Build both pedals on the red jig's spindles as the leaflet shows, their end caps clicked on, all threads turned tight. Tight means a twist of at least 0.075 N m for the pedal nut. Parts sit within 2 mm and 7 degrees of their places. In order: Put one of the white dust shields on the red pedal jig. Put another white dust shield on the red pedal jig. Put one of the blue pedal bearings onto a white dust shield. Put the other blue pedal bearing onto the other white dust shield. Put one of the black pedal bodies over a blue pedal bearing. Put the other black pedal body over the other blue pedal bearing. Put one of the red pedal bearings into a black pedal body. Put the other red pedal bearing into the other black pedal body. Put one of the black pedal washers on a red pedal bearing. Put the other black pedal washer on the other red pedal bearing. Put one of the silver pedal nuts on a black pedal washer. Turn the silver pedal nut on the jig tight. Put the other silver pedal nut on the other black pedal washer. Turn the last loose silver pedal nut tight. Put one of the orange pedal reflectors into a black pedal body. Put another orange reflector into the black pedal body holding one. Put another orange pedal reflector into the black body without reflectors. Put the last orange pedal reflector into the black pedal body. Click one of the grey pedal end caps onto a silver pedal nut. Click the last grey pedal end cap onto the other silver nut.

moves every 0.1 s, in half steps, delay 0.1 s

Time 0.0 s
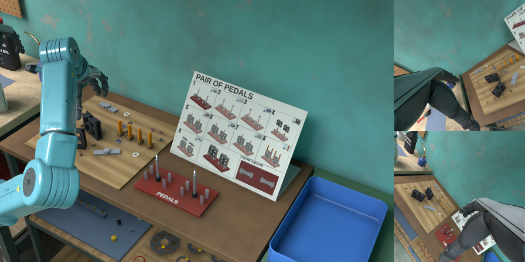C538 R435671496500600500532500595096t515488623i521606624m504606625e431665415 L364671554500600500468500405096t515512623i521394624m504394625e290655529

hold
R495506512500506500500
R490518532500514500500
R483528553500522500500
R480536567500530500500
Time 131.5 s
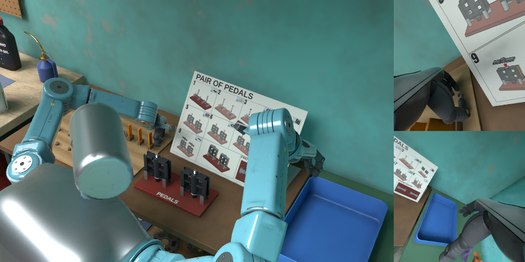C538 R557680436500600500583500556096t515488623i521606624m504606625e523657355 L471769581500600500484500401009t517470606i518435608m506457574e397700546

L498506498i501505500
Lt500498500
Lt500498500i500504500
Lt500497500i500504500
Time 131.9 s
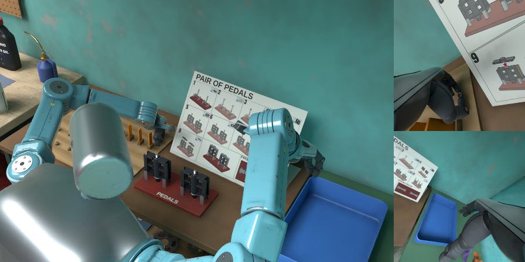C538 R557680436500600500583500556096t515488623i521606624m504606625e523657355 L471770581500600500484500401004t517468606i519440607m506457574e397700546

Lt500497500i500504501
Lt501500500i500501500
Lt501498499i500502499m500500498
L498498498t501498498m500500497
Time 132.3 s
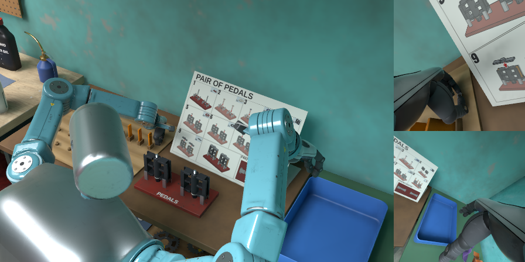C538 R557680436500600500583500556096t515488623i521606624m504606625e523657355 L471769581501600501484501401003t517467607i518442608m506457574e397700546

L498486498t501496499i501503499m500500497
L500460498t500497499m500500497
L502430496i501504499m500500497
L509418476500496500500t500497499m500500497
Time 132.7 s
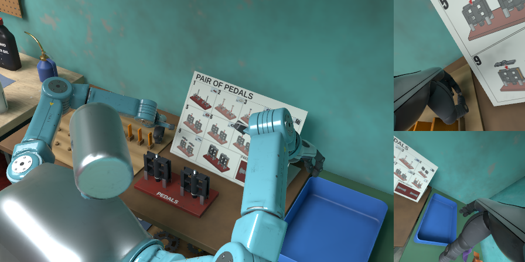C538 R557680436500600500583500556096t515488623i521606624m504606625e523657355 L471764581500600500484500401002t518466606i519442608m506457570e396697545

L519430443500490500500m500500497e517460491
L529448417500486500500e537458488
L533460406500484502500i500504498m500500497
L534462400500482502500
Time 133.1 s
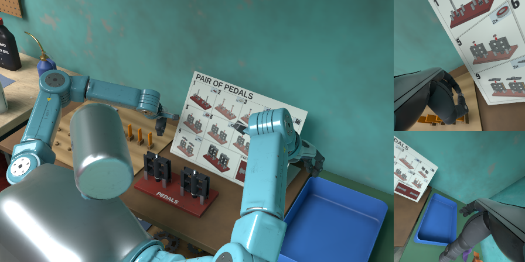C538 R558680436500600500583500556096t515488623i521606624m504606625e523657355 L476750568501600501491501400002t518466606i519442608m506457567e402689543

L534468398498482502500
L534470398498482500500m500499499e563468475
L534468398500484500500e568468470
L534466398500484500500e574468462
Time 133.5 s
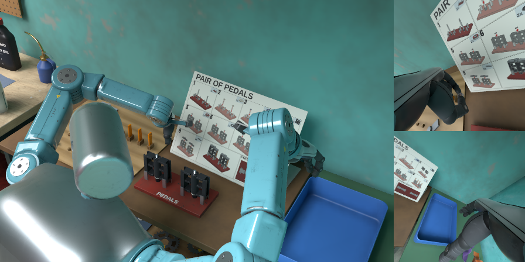C538 R558680436500600500583500556096t515488623i521606624m504606625e523657355 L483744547501600500504500400002t518466607i518443608m506456565e415682538

L534468400498484502500e573466456
L536468400498482502500e571450440
L534468398500482500500e570440424
L534468398500484500500e562450423
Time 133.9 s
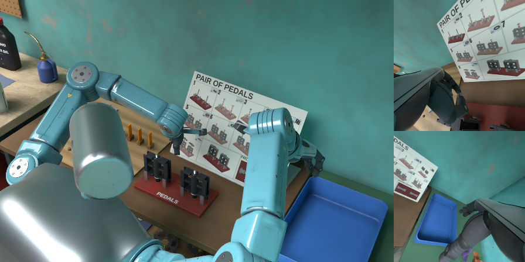C538 R557680436500600500583500556096t515488623i521606624m504606625e523657355 L490737526500600500516500401002t518466607i518443608m506456564e430673526

L534468400498484500500e560470429
L529488419498486500500
L517520453500492500500
L505534480
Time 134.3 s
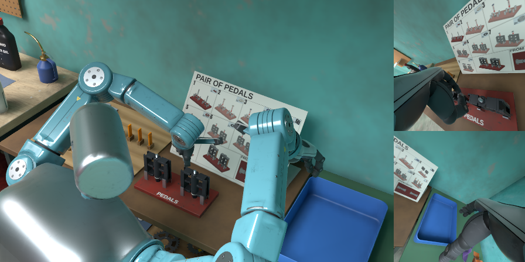C538 R558680436500600500583500556096t515488623i521606624m504606625e523657355 L496733507500600500527500404002t518466607i518443608m506456564e441670515

L500522496
L500506500498500500500
hold
hold
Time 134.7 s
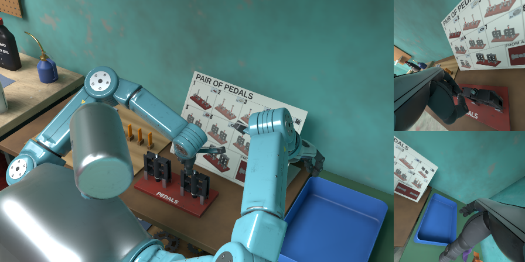C538 R557680436500600500583500556096t515488623i521606624m504606625e523657355 L496737506500600500527500404002t518466607i518443608m506456564e442671515

hold
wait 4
L518502505
L532502508
L532508508
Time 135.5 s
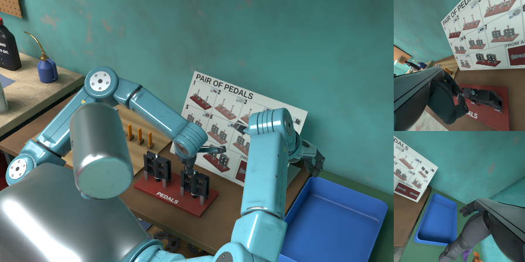C538 R557680436500600500583500556096t515488623i521606624m504606625e523657355 L499737507500600500527500404002t518466607i518443608m506456564e444672514

L522510505e516522501
L512512503e512520505
L504514500e508520508
L500516500e505520510
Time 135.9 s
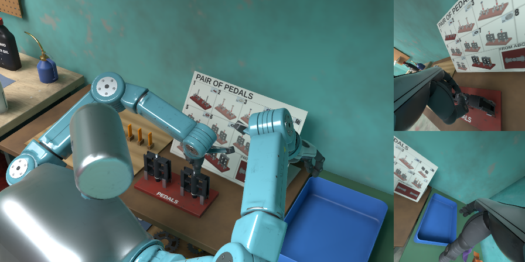C538 R557680436500600500583500556096t515488623i521606624m504606625e523657355 L503739508500600500527500404002t518466607i518443608m506456564e446676515

L498516500e506518508
L500510500e504510504
Le504508502
hold
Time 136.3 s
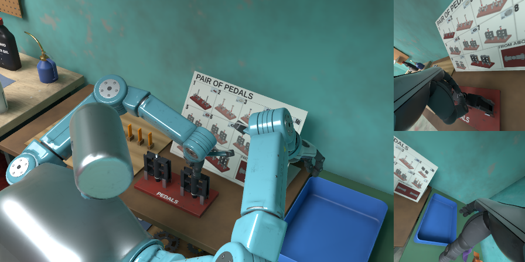C538 R557680436500600500583500556096t515488623i521606624m504606625e523657355 L503741508500600500527500404002t518466606i518442608m506456564e447679516

hold
hold
hold
L500502500500544500500t499495498i501506496
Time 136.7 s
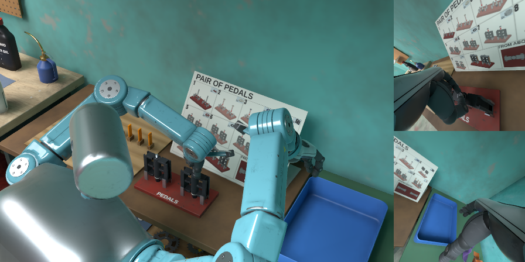C538 R557680436500600500583500556096t515488623i521606624m504606625e523657355 L503741508500600500527500404002t518466606i518442608m506456564e447679517

L502502502500588500500t500493497i502508495
L502502502500608500500m500499499e433490554
L502500502500608500500
L502500500500608500500
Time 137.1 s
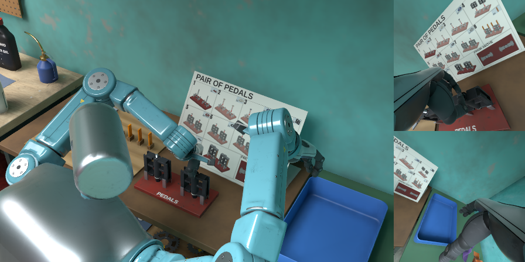C538 R557680436500600500583500556096t515488623i521606624m504606625e523657355 L503741508500600500460500409002t517466606i519442608m506455564e434678527

L502502500500610500500e416524561
L502502500500610500500
L502502500500608500500
L502502500500602500500
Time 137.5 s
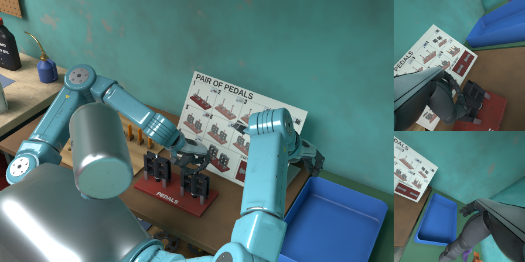C538 R557680436500600500583500556096t515488623i521606624m504606625e523657355 L503741508500600500407500464003t517466606i519442608m506455563e418685538

L502502500500598500500e464542526
L502502500500594500500
L502500500500592500500
L502502500500594500500
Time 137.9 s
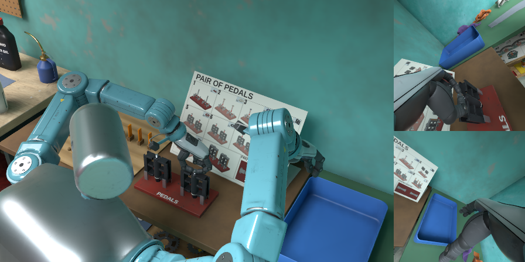C538 R557680436500600500583500556096t515488623i521606624m504606625e523657355 L504741508500600500405500531003t517466606i519443608m506455563e414694543

L502502498500598500500
L500502498500604502500
L500502498500608502500
L500502498500610502500
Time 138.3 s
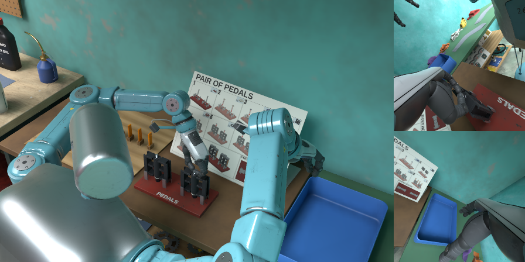C538 R557680436500600500583500556096t515488623i521606624m504606625e523657355 L504741507500600500450500587003t517466606i519443608m506455563e425705541

L500502498500610500500e597506447
L498502498502610502500
L498502498502610502500
L498502500502606502500e582472422
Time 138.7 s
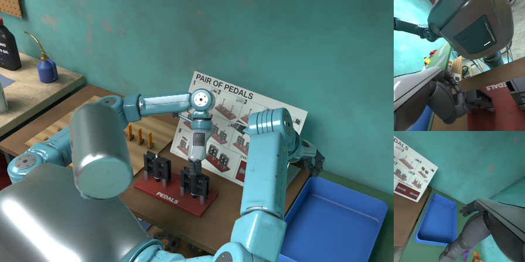C538 R557680436500600500583500556096t515488623i521606624m504606625e523657355 L503741507501600500526500597003t517466606i519442607m506455563e445706529

L498502498502590502500e560452429
L498502498504574502500e546436432
L498502500502568502500e540430426
L500500500502568502500e537434416
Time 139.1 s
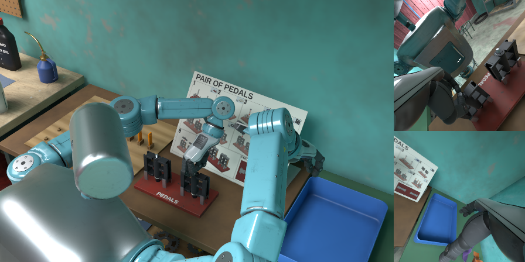C538 R557680436500600500583500556096t515488623i521606624m504606625e523657355 L503742507501600499575500567002t517466606i519443607m506455563e455694515

Re500500500 L500500502502568500500e531446418
L500500502502568500500e520462433
L498498502504550500500
L500500502502524502500
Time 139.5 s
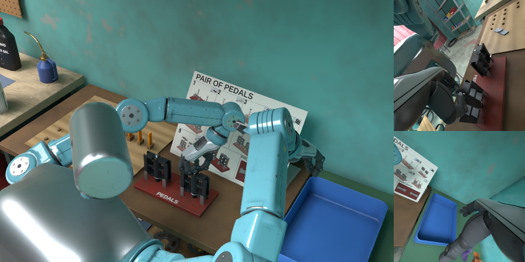C538 R557680436500600500583500556096t515488623i521606624m504606625e523656355 L503741507501600500596500528002t517466606i519443607m506455563e460685502

hold
hold
hold
L500500502502500500500t500496498i500505497
Lt500499500i500501500
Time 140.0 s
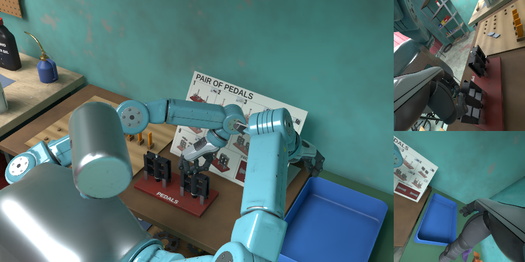C538 R557680436500600500583500556096t515488623i521606624m504606625e523656355 L503741507500600499597500525002t517466606i519442607m506455563e460686501

Lt500501500i500499500
L500500500500492500500t500502500i500499500
L502500498500454500500t500503500i500498499
L502500500500414498500t500503500i500497500e477516557
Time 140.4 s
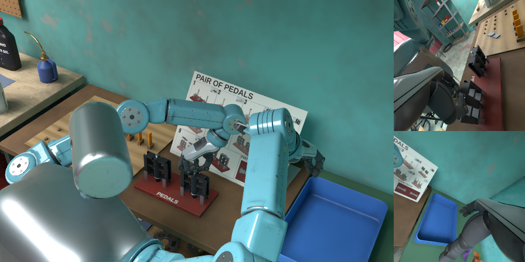C538 R558680436500600500583500556096t515488623i521606624m504606625e523656355 L503741507500600500595500531005t517467606i519441607m506455563e460686503

L502502500500394500500t500504500i500494500m500501503e455518584
L500500502500388500500t500502500i499495501m500501506e436514601
L500498500498388500500m500502508e420514604
L500496500498388500500m500501507e410520599
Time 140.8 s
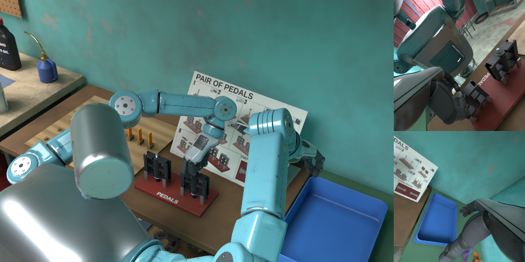C538 R558680436500600500583500556096t515488623i521606624m504606625e523657355 L504742507500600501548499588010t517471606i518435608m506456567e448689522

L502498502498388500500m500500505e399526591
L502498502498388498500e398516576
L502498502500388498500
L500496502500388498500m500500501e404454531
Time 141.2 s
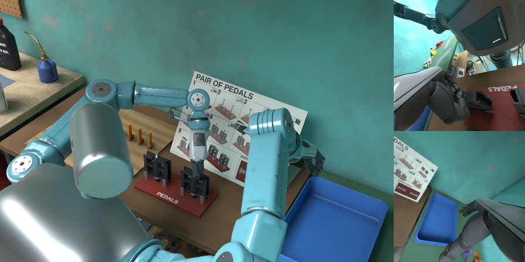C538 R558680436500600500583500556096t515488623i521606624m504606625e523657355 L504742508499600501470499596010t517471606i518435608m506456573e428691537

L500498500500388498500
L498498500498390496500e437402478
L498500500498394496500
L498500498500400498500
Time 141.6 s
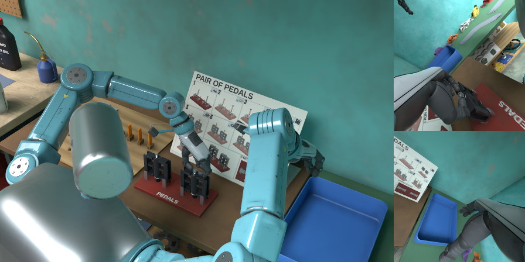C538 R557680436500600500583500556096t515488623i521606624m504606625e523657355 L504741508500600500411499545010t517471606i518435608m506457574e415672533

L498498498500418500500e525366369
L498498502500436500500
L498498504500446500500
L498500504500450500500e532454396
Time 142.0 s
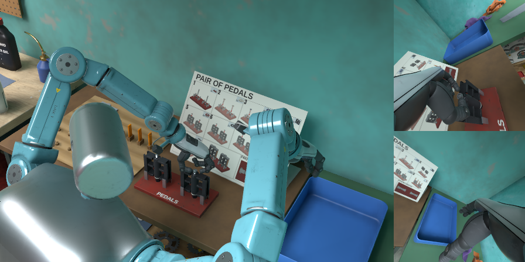C538 R557680436500600500583500556096t515488623i521606624m504606625e523657355 L504741508500600500400500491010t517471606i518435608m506457574e422650507

L498500502502448500500e525474419
L498500500502436500500e524484433
L500500500500424500500e525492449
L500498498500412498500e528504473
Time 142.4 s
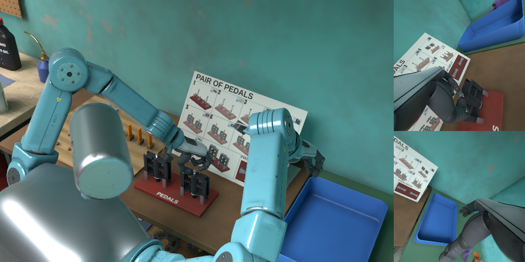C538 R557680436500600500583500556096t515488623i521606624m504606625e523657355 L503741508499600500413499451010t517471606i518435608m506457574e427646493

L500500498500402498500e536520500
L500500500500392498500e549534519
L498500498500388500500e560548529
L498500496500388500500e568564536
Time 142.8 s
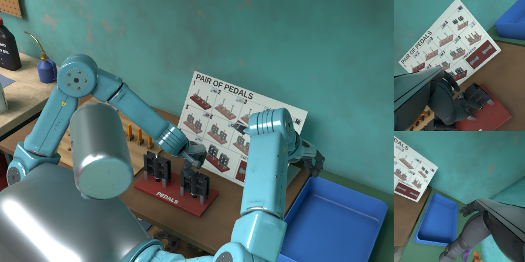C538 R557680436500600500583500556096t515488623i521606624m504606625e523657355 L503741508501600500466500406010t517471606i518435608m506457574e436653495

L498502496500388502500e570578540
L498502498498388502500e570590542
L498502496498388500500e566598540
L498502498500408502500e546586531
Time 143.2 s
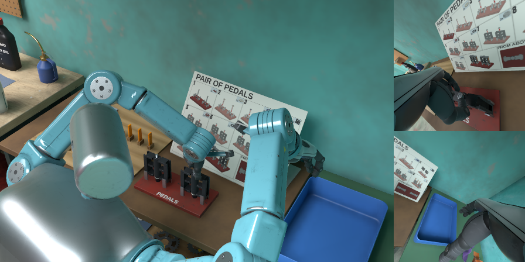C538 R558680436500600500583500556096t515488623i521606624m504606625e523657355 L503741507501600500545500411010t517471606i518435608m506457574e450670504

L498504500500450502500
hold
hold
hold
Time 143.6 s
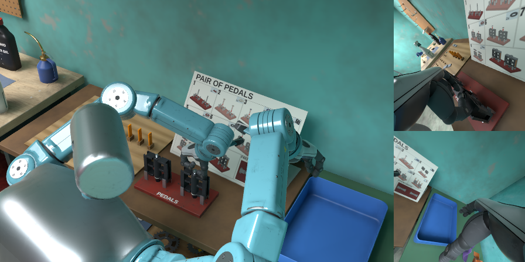C538 R557680436500600500583500556096t515488623i521606624m504606625e523657355 L502741507500600500571500429010t517471606i518435608m506457574e453676505

hold
hold
hold
Lt500495500i500505500e502506506
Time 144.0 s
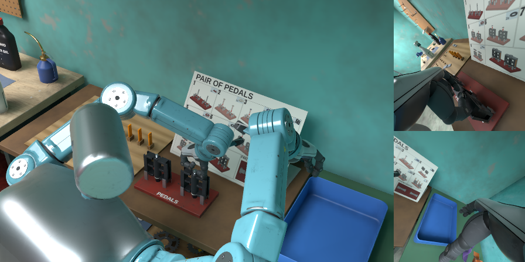C538 R557680436500600500583500556096t515488623i521606624m504606625e523657355 L502741507500600500571500429010t517471606i518435608m506457574e453676505

L502500500
Li500505500e504512508
Li501505500
Li501505500e499516514
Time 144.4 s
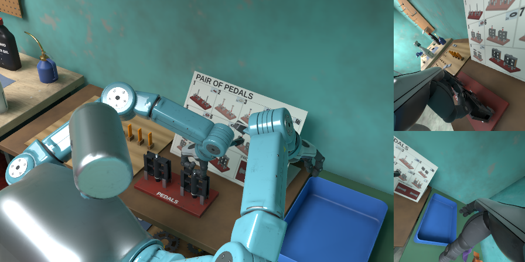C538 R557680436500600500583500556096t515488623i521606624m504606625e523657355 L503741507500600500571500429004t517467606i518440608m506457574e453678507

L498500500500506500500t500504500i500503500
L498502502500544502500t501501499i500502498m500500499e484520539
L500500502500586500500t501497498i501504497m500500497e467518560
L502500502500608498500t501494497i501506496e449488555
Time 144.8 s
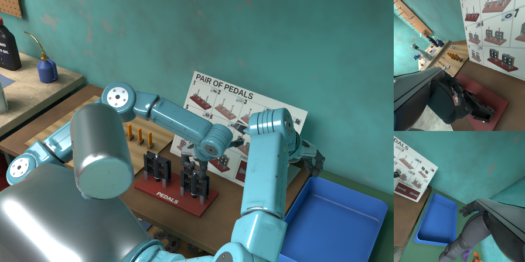C538 R558680436500600500583500556096t515488623i521606624m504606625e523657355 L502741507499600500554500416004t518468606i518442608m506457574e450681515

L502500502500612500500m500500497
L502500502500610500500t500493498i501507497m500500497e431476550
L502500502498610500500m500500497
L502500502500610500500t501494497m500500497
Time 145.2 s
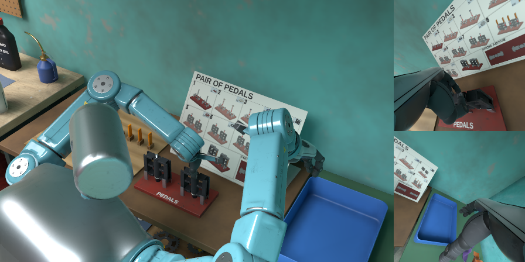C538 R557680436500600500583500556096t515488623i521606624m504606625e523657355 L503741508500600500477500403002t517466606i518442608m506456570e436677525

L502500502500612500500m500500497e419518560
L502502502500612502500
L504502500500610502500m500500497
L504502500500604500500
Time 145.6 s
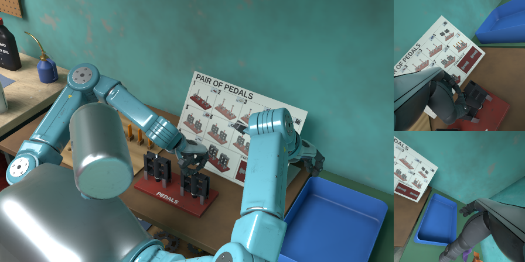C538 R557680436500600500583500556096t515488623i521606624m504606625e523657355 L503741508500600500414500449002t518466606i518443608m506456566e420683537

L504500500498600500500
L504500500500596500500m500499498e473542523
L504500500500594500500
L504502500500594500500e517564511
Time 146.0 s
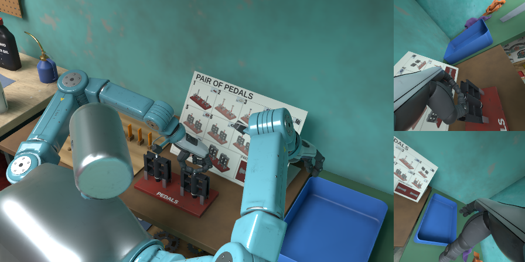C538 R557680436500600500583500556096t515488623i521606624m504606625e523657355 L504741508500600501402500518002t518466606i518443608m506456564e414693542

L502502498498598500500
L502502498498602502500
L502502498500606502500
L502502498500610502500e588522463
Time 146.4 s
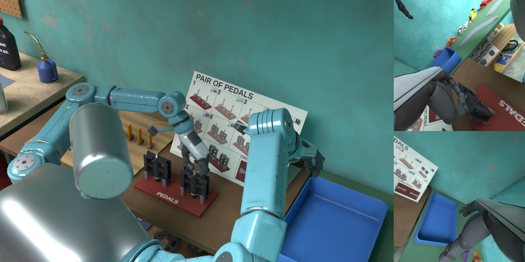C538 R557680436500600500583500556096t515488623i521606624m504606625e523657355 L504741508501600500437500578002t519466606i518443608m506455563e424705541

L500502498500612502500
L500502496500614502500
L498502496500614502500e600490423
L498502498502608502500e589470419
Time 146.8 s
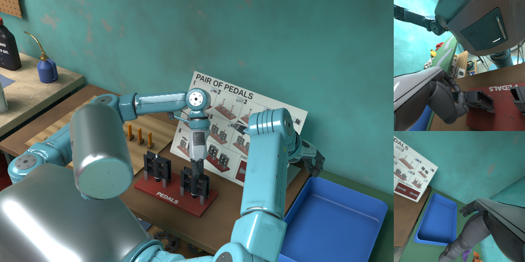C538 R557680436500600500583500556096t515488623i521606624m504606625e523657355 L504741507501600500512500599002t519466606i518442608m506455563e444705529

L498502498502590504500e568458424
L498502498502574504500e548446431
L498502498502566502500e538436432
L498502500502564500500e534434426
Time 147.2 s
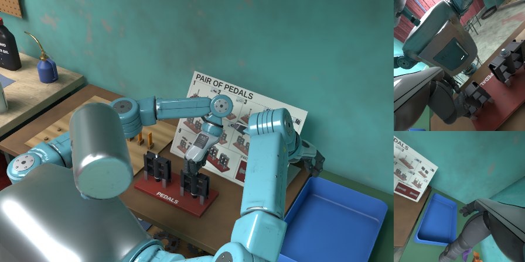C538 R557680436500600500583500556096t515488623i521606624m504606625e523657355 L504741507501600499568500574002t518466606i518442608m506455563e455695515

L498502500502564500500e533440420
L498500502502564502500e526458427
L498500502502560502500e517474445
L500500502502538502500
